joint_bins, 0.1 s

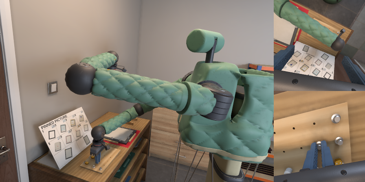R joints 50 24 -76 99 53 -91 81, 674 26 40, 0 0 -100, 20 98 0, 10. L joints 100 21 -85 110 -79 95 -90, 634 -96 511, 0 0 -100, 0 100 0, 110. Torso joints 857. Base. Camera 317 983 794, 13 -96 -25, -99 -15 6

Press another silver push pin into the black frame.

131 130 128 131 131 126 129 0 128 128 128 128 128 128 128 255 128 128 128 128
